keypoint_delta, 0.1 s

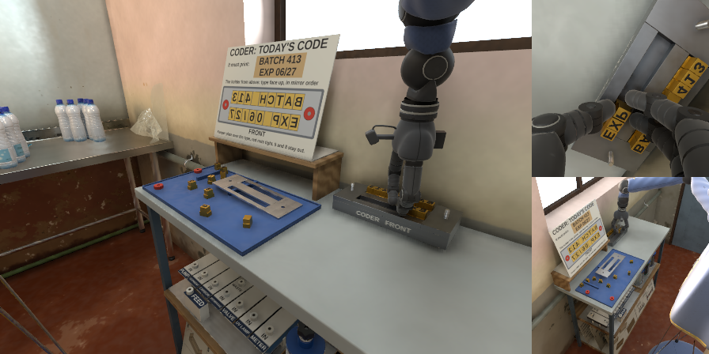R 282 256 500, 5 100 7, 30 -8 95, 14, tips 0 -18 175, 15 15 176, -15 23 178. Base. Camera 320, -1 36 93, 100 2 0

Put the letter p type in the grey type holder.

R499482499498501497498500506t500495502i500500500m500499500 B500500500
